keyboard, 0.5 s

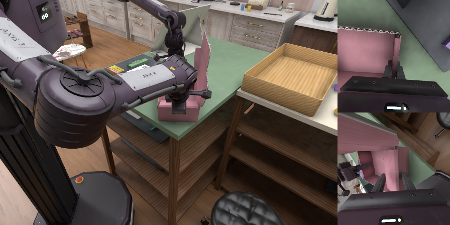R 46 461 647, 7 77 63, -1 63 -78, 46. L 57 504 881, 14 99 1, 4 -1 100, 9. Base. Camera 544, 1 61 79, 100 -1 0

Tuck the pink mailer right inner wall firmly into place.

R> d8 f26 w11 k32 e6 l14 x1 L> w1 z15
